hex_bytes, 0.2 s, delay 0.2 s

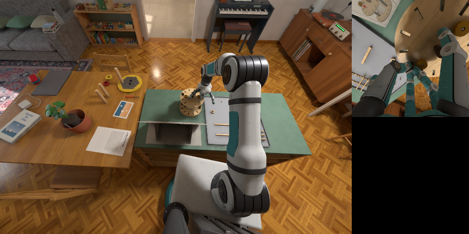R 199 760 629, 4 100 2, 28 -3 96, 3, tips 0 -9 146, 89 -29 145, 6 8 146, -6 8 147, -90 -29 145. Base. Camera 935, 0 86 51, 100 0 0

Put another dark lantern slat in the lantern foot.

800800800800800800FFF81378F84280080080084E8638517BC849840800800800800800800
